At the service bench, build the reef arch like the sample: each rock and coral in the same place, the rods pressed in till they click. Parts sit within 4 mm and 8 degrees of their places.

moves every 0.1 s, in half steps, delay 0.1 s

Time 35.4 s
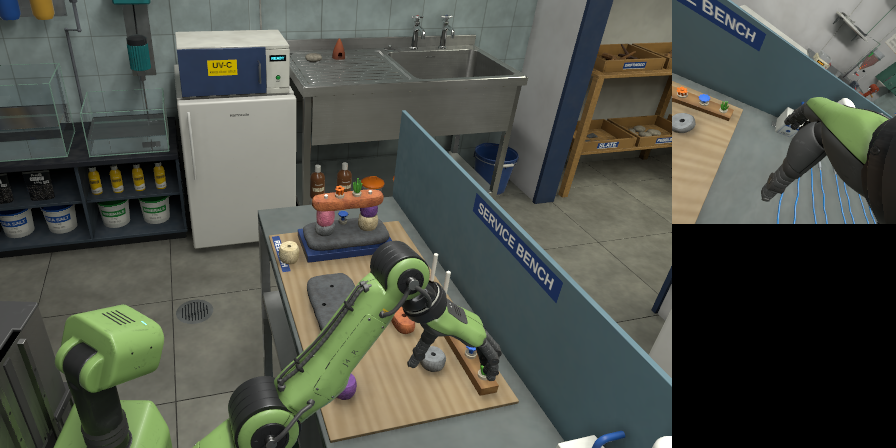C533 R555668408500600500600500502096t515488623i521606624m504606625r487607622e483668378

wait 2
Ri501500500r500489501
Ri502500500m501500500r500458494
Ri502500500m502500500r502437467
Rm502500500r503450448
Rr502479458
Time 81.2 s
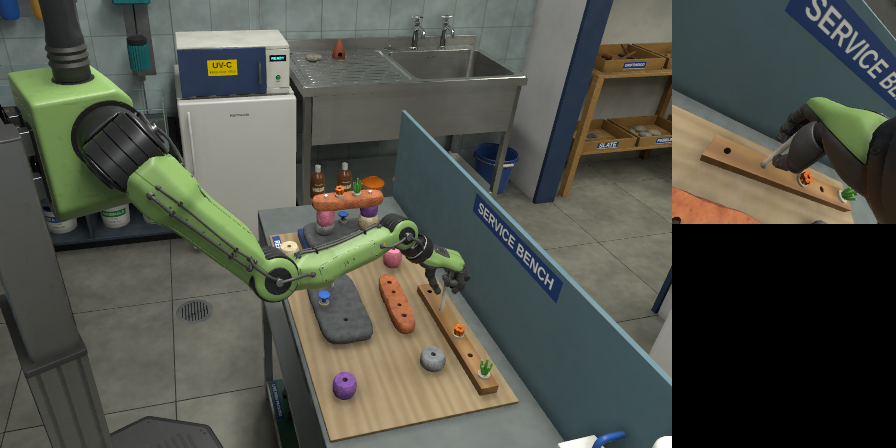C533 R574705500517599503597483514018t515531625i522564626m505563626r490538565e477667460

Rt501508499i499497500m499496500r500497499
Ri499497500m499496500r500498500
Ri500497500m500496500r500498501
Ri500497500m500495499
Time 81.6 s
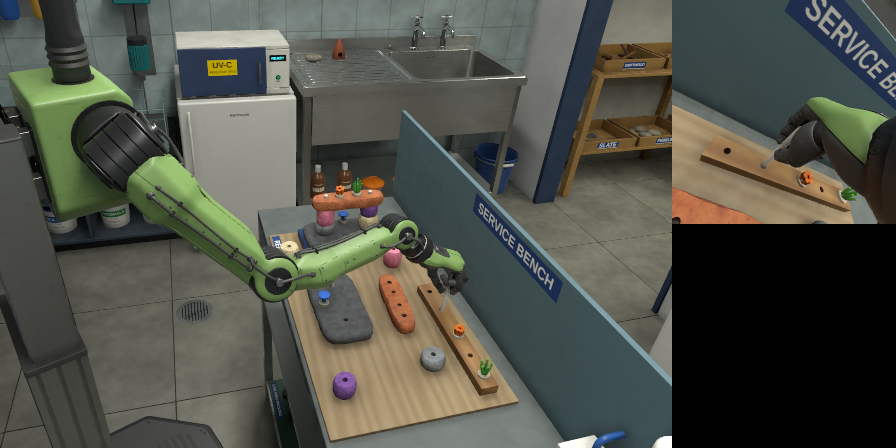C533 R574705500517598503597483514007t516538624i521561626m504559626r490535565e477667460

Ri500497500m500495499r500499501
Rt500501500i500497500m500497499r501499501
Rt500502500i500497500
Rt499504499i499497500r500499501
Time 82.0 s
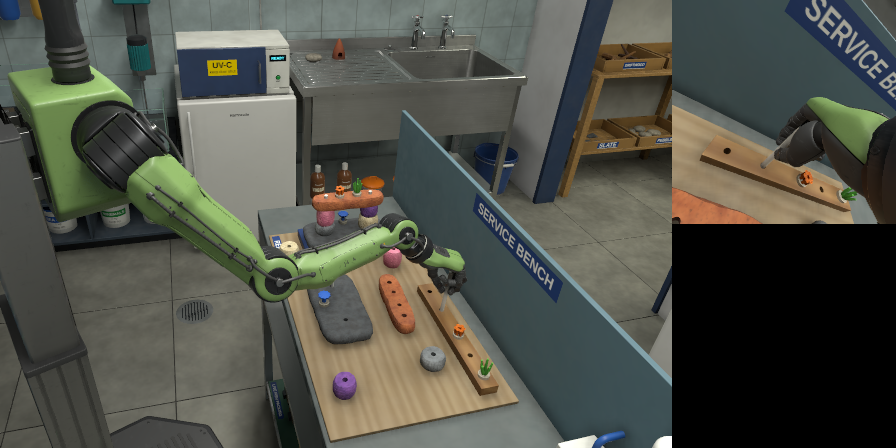C533 R574705500517598503597483514004t516538625i522559626m504555625r491534566e477667460

Rt499505499i499496500
R500498500t499506498i499495499
R500482500t500506498m500499500
R500462500500502500500t500505498
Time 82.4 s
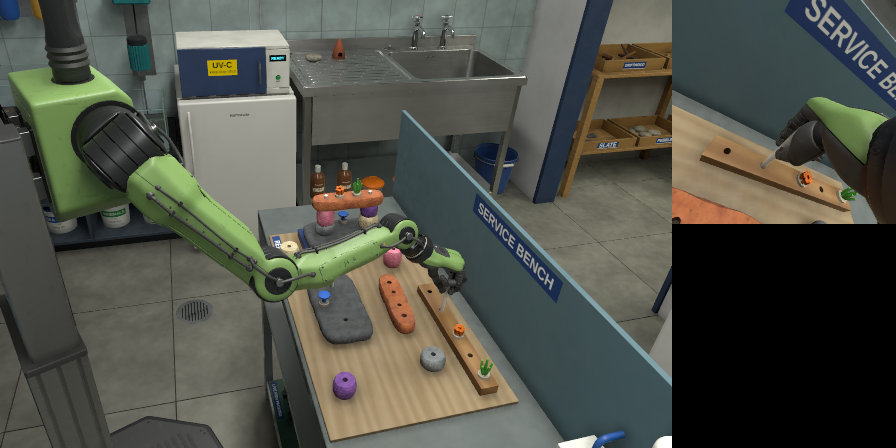C533 R574704500517598502597483514002t514539624i521557627m504555626r490533567e478667460

R500448500500504500500
R496448499
R475456496500502500500
R450470492500502500500
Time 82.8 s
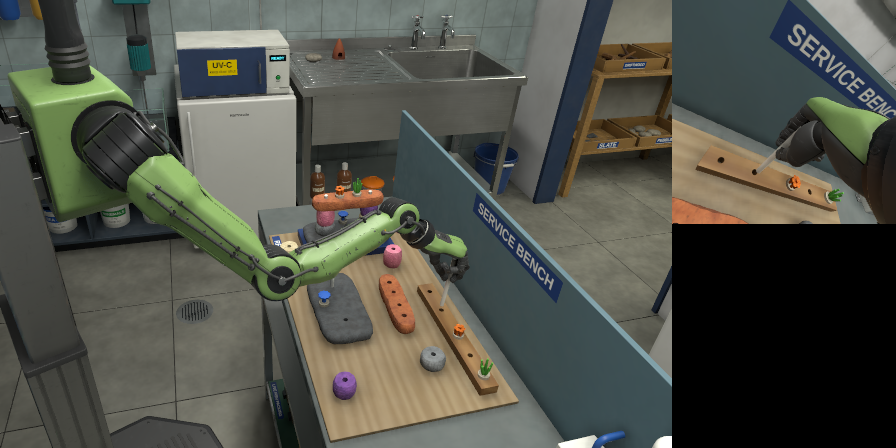C533 R572694500518598502598482512002t514539624i521557627m504555626r490533567e478667458

R423484486
R403490482
R393496479
R395498480500498500500
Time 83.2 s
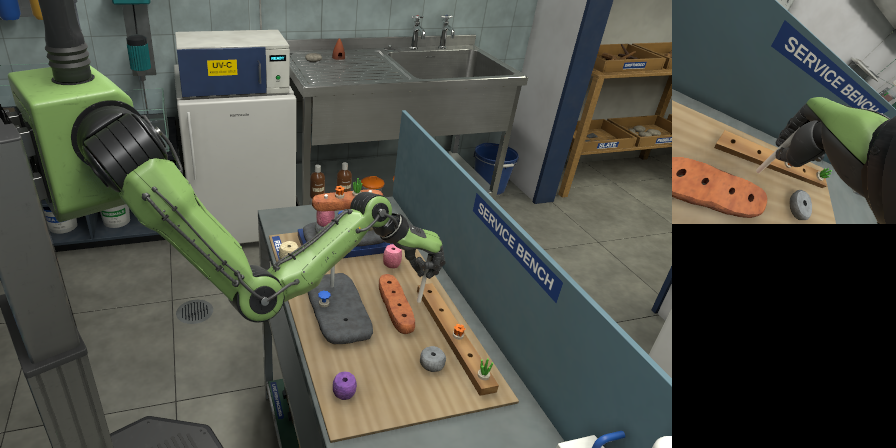C533 R554691496518598502598482511002t514539624i521557627m504555626r490533567e468675448

R396498481499496502500
R404498484499496502500
R426500489499496502500
R450502492500496500500
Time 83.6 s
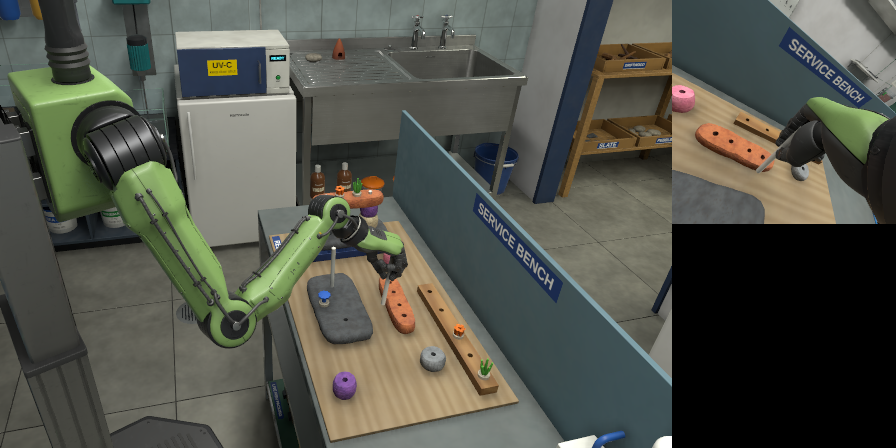C533 R534690492518598503597482514002t514539624i521557627m504555626r490533567e457679438

R474504498
hold
R500502503499500502500
R500500503
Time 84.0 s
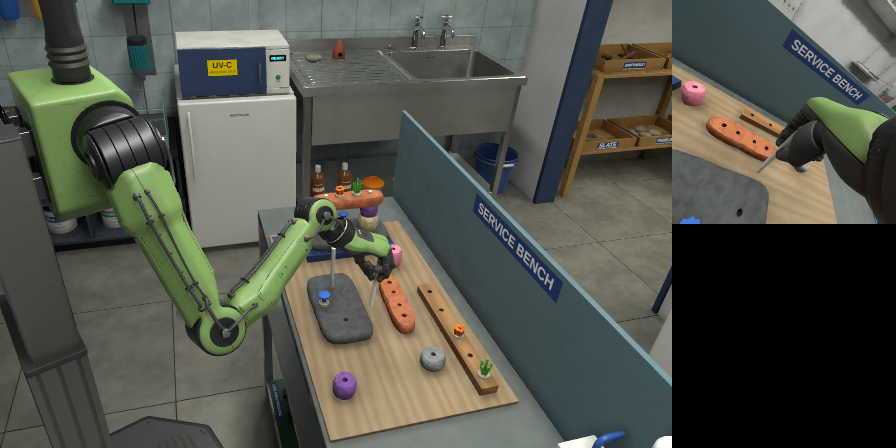C533 R531691492517598503597482515002t514539624i521557627m504555626r490533567e455680436

hold
hold
hold
R479506494501496498500
R456514489501492496500
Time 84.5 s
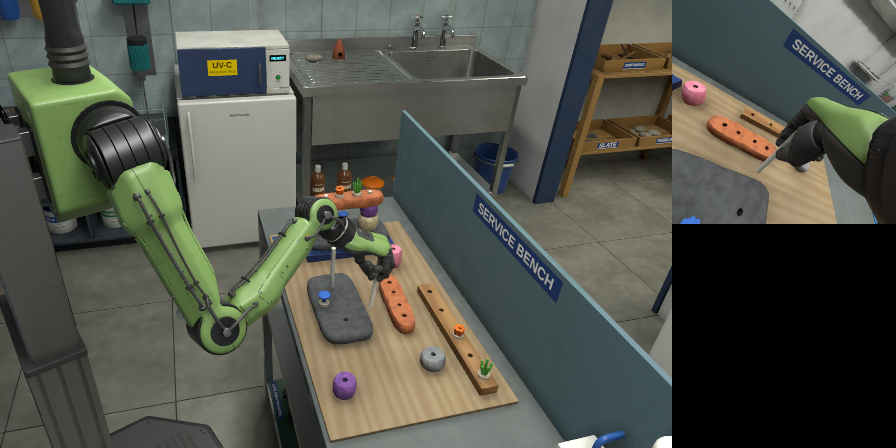C533 R531691492517598503597483516002t514539624i521557627m504555626r490533567e454680436

R439518484501490496500
R438520483502488494500
R450526487502488497500
R466528492501490498500
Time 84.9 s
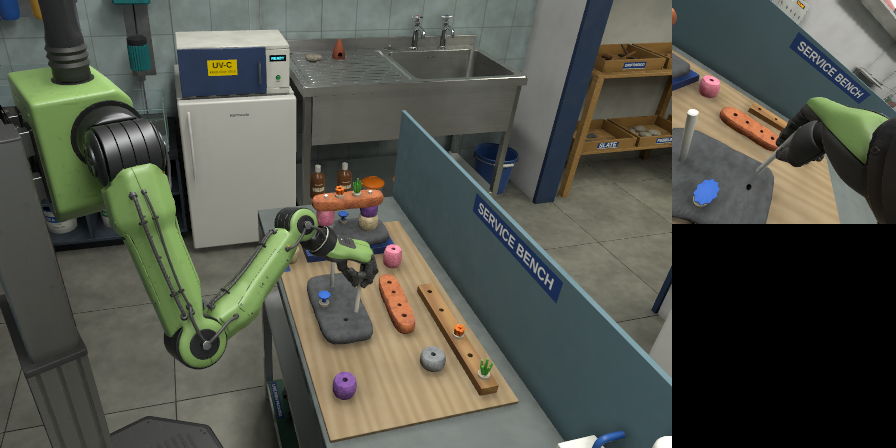C533 R519695489521598505595479523002t514539624i521557627m504555626r490533567e443680424

R482530497500492500500
R494528501500494500500
R499528502500496500500
R500524500500496500500
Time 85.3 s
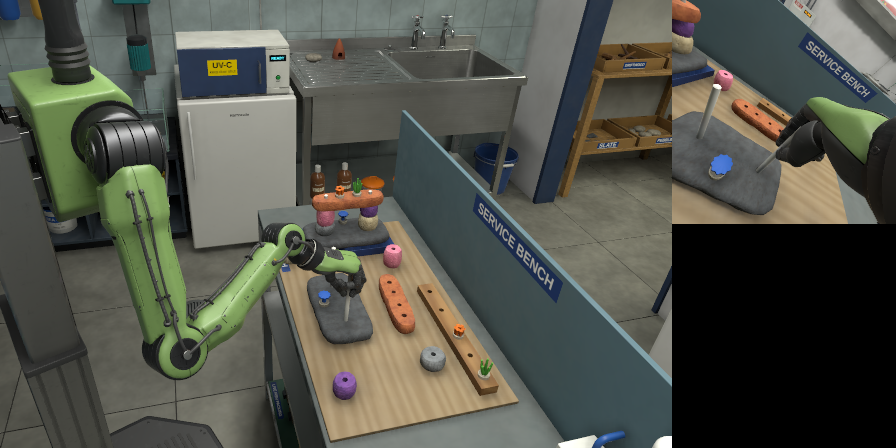C533 R516700488521598507593478528002t514539624i521557627m504555626r490533567e439680422

R500516500
hold
hold
hold
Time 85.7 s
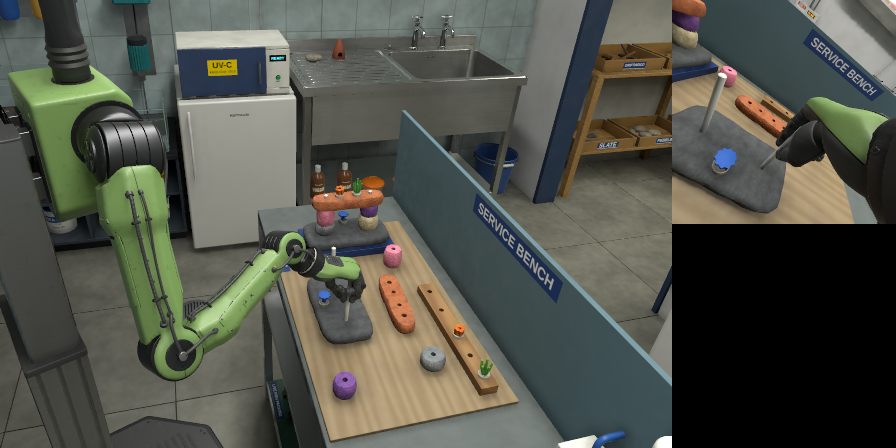C533 R516703488521598507593478529002t514539624i521557627m504555626r490533567e438681421

Rt500501500i500498500
R500498500t500501500i500499500m500499500
Rt500499500i500501500m500502500
Rt500498500i499503500m500503500
Rt500496500i499504500m499505500
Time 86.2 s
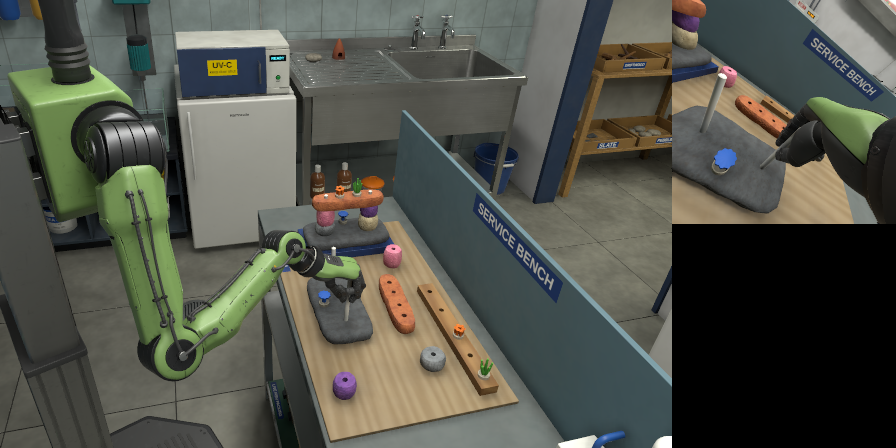C533 R516703488521598507593478529004t514538625i521558627m504556626r490533567e438680421

Rt500493500i500508499m500508500r500502500
Rt501494500i502505499m501506500r500504500
Ri503502499m502503500r500504500
Rm502500500r500504500
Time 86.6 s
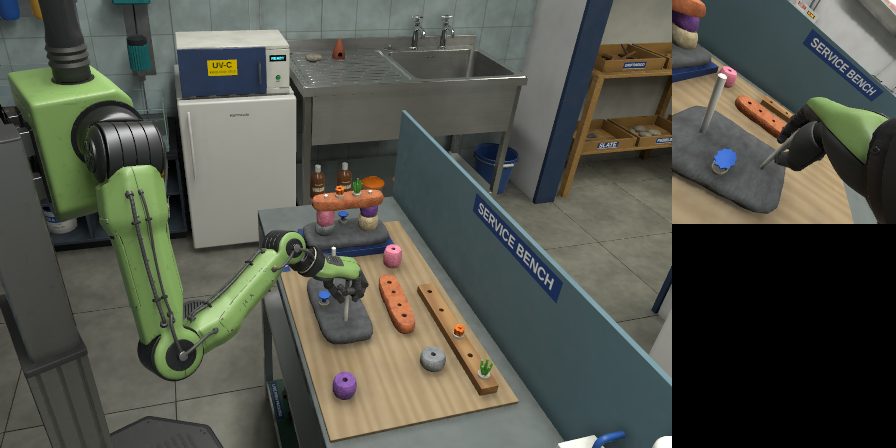C533 R516703488521598507593478529018t514531625i522565626m504564626r490536567e438680421

Rr500503499
R499498502
R499494502501500498500r500501500
R500480500502500497500i500499500
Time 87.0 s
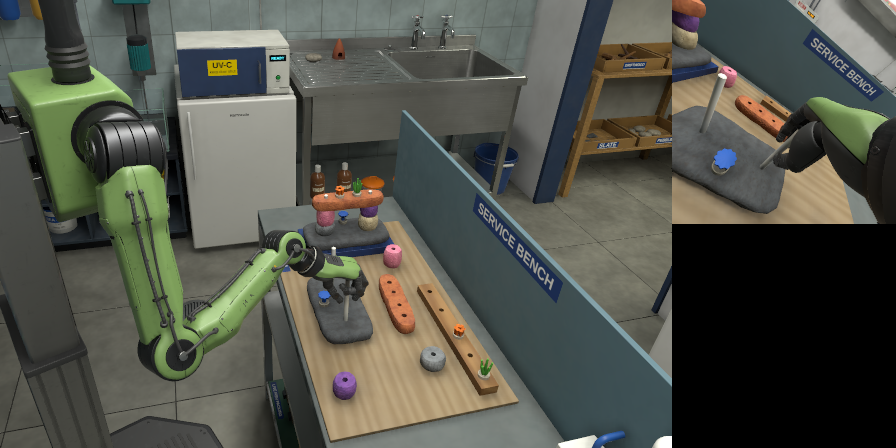C533 R516703488521598507593478529018t515531624i523564626m506563626r490539566e438680421

R498462499502500494500
R497446498502498491500
R495434496501498488500
R491442488503498490500
